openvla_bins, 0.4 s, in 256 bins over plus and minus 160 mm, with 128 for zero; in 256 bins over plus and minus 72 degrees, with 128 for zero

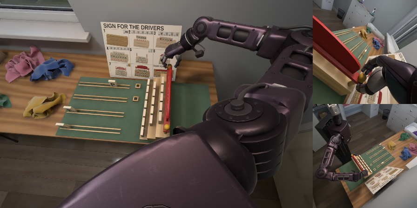R 68 -181 584, 0 44 90, -100 -7 4, 33, tips 12 16 105, 20 62 105, 5 62 105, -8 34 55, -18 33 50. Base. Head -32 64. Camera 656, 0 -44 -90

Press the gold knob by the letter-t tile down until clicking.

128 129 131 128 128 128 97 128 130 128 127 126 128 127 126 128 128 128 128 128 128 128 128 128 128 128 128
